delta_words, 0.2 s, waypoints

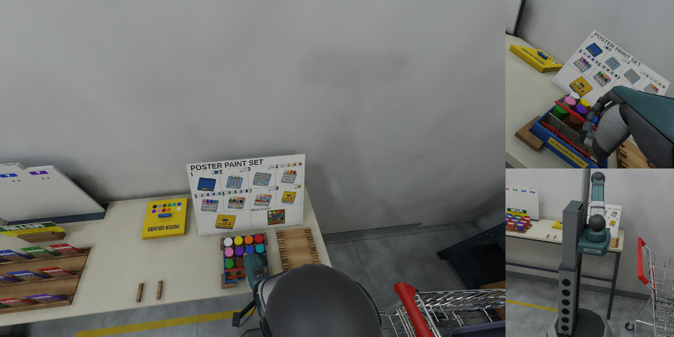R -20 754 180, -22 95 24, -14 -27 95, 0, tips 18 36 106, 20 53 108, 7 44 66. Base. Head 83 52. Camera 825, 0 78 62, 100 0 0

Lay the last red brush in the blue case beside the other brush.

R down 4 cw 1 tipright 1t500503499i500498499m500500500 B501500501
